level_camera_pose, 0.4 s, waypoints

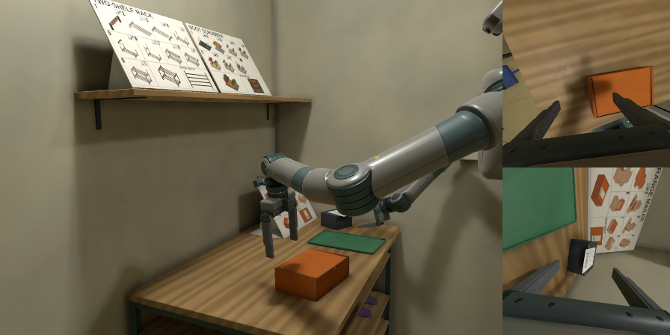R 506 491 1938, -52 35 78, -20 -94 29, 128. L 90 417 1246, 8 99 11, 61 -14 78, 128. Base. Camera 1412, 0 13 99, 100 2 0
R627623734448535578480406529128 L523604562508599511561486578128 B500500500

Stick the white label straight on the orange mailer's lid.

R621627742447526581486403522053 L522604562
